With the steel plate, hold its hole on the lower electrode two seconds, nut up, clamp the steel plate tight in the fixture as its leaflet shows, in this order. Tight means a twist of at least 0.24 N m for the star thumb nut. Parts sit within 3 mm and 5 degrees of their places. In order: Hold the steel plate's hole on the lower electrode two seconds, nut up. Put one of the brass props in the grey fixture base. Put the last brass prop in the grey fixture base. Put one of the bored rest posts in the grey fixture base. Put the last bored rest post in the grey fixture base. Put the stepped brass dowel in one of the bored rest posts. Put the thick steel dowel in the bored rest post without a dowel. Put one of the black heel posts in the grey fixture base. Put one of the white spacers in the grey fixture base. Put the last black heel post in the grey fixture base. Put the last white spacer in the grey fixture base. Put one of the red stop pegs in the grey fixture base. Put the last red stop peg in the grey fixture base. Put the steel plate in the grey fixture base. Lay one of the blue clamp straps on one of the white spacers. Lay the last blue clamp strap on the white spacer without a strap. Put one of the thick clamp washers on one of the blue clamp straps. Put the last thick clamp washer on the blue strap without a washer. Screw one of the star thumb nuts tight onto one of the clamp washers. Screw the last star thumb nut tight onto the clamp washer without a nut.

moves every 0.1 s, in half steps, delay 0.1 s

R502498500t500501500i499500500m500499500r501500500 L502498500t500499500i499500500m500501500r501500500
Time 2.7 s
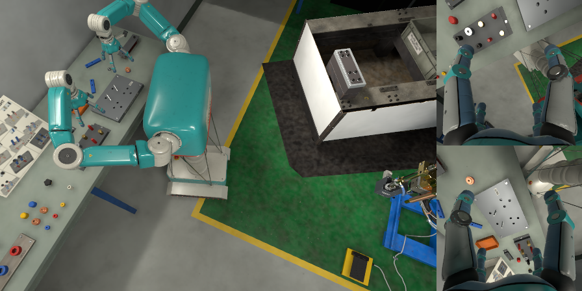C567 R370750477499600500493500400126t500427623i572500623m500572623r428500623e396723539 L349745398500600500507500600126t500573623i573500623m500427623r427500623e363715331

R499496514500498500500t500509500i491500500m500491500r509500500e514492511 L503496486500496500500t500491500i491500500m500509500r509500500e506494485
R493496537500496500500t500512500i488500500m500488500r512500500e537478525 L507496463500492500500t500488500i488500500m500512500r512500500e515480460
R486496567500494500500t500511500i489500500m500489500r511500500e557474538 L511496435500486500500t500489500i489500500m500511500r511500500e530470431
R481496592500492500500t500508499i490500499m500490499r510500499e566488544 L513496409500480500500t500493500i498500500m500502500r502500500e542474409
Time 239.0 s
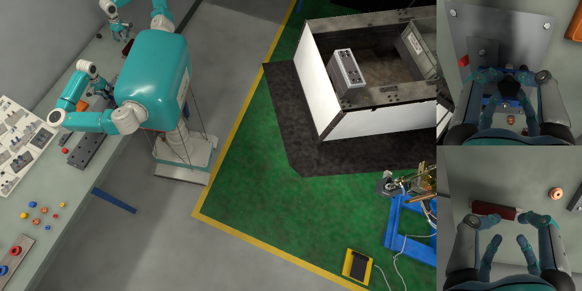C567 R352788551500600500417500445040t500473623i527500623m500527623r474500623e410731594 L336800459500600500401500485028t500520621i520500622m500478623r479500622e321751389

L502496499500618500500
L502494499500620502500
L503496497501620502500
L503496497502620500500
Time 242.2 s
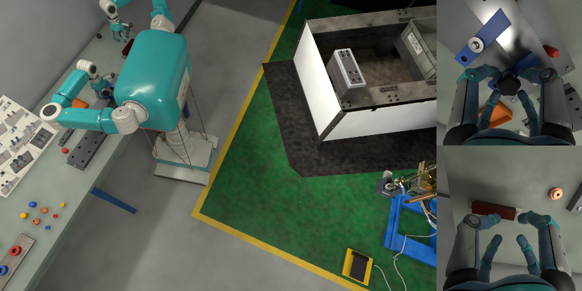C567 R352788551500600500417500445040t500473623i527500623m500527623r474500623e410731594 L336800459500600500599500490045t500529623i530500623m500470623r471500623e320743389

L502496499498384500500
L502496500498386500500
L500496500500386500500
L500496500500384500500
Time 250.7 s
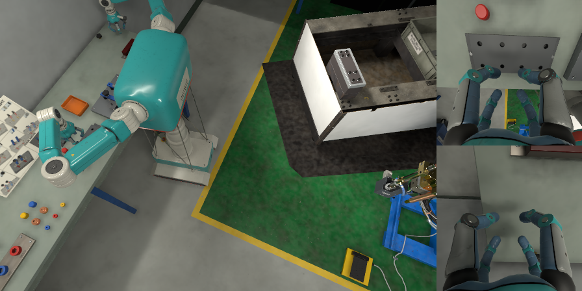C567 R332809594500600500408500460047t500470623i530500623m500530623r470500623e403742593 L317788381500600501450499587041t500527623i527500623m500473623r473500623e352725319

L497502487
L500498498500498500500
hold
hold
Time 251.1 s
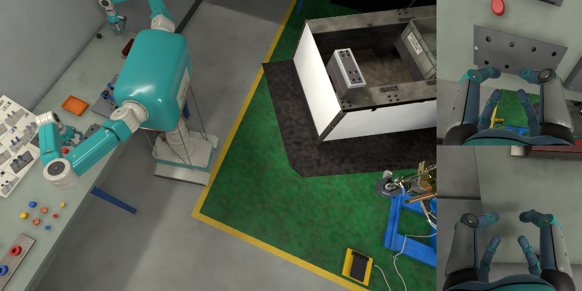C567 R332809594500600500408500460047t500470623i530500623m500530623r470500623e403742593 L317789379500600500444500583041t500527623i527500623m500473623r473500623e353725318

B500500507
B500500522
R500496498 L502496499 B500500540
B500501551
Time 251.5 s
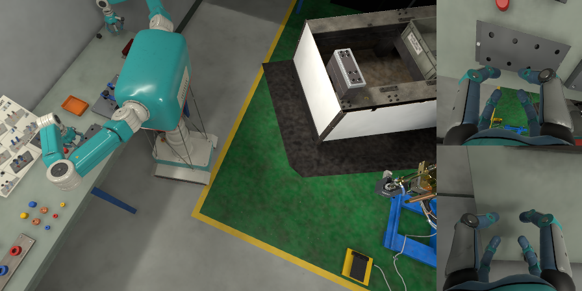C567 R321809587499600500412500453047t500470623i530500623m500530623r470500623e395742592 L323789372500600500438500579041t500527623i527500623m500473623r473500623e361725315

R498498500 L502498499 B500503551
R498498500 B500504543
B500506525
L500496500
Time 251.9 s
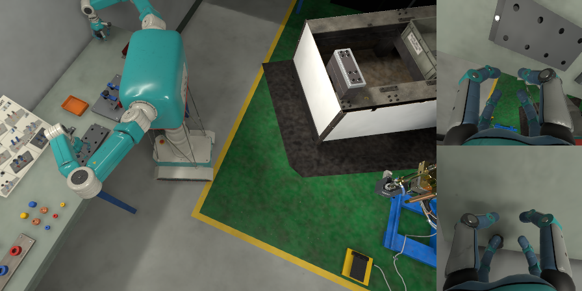C567 R307809577500600500417500445047t500470623i530500623m500530623r470500623e377742589 L331789364500600500431500572041t500527623i527500623m500473623r473500623e378725310

R505498503 L500496502
R505496503
hold
hold
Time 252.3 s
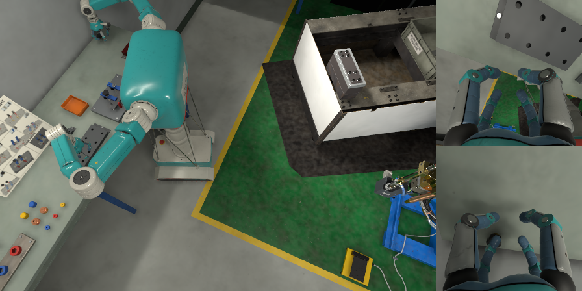C567 R308809577500600500417500444047t500470623i530500623m500530623r470500623e378742589 L331789364500600500431500572041t500527623i527500623m500473623r473500623e378725310

hold
hold
hold
hold
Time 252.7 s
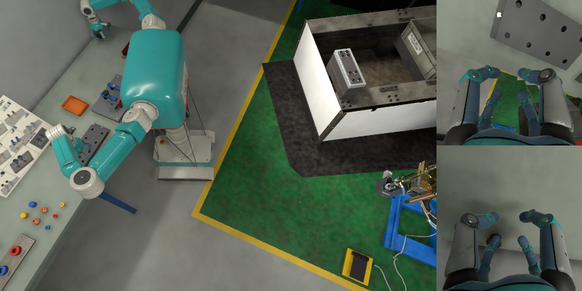C567 R308809577500600500417500444047t500470623i530500623m500530623r470500623e378742589 L331789364500600500431500572041t500527623i527500623m500473623r473500623e378725310

R489492512 B500500500
R474486525500502500500
R461486536
R446496545500502500500
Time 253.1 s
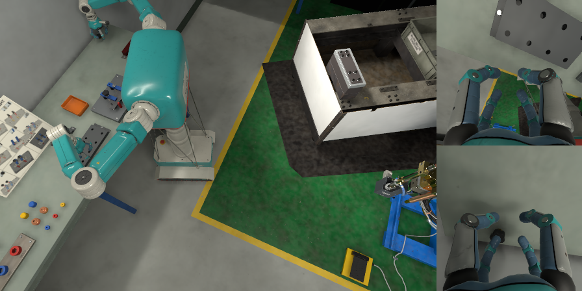C567 R303807582500600500416500445047t500470623i530500623m500530623r470500623e374743587 L332789364500600500431500572041t500527623i527500623m500473623r473500623e379725310

R449504542
R467508535500502500500
R485504519 L502496500
R497498505
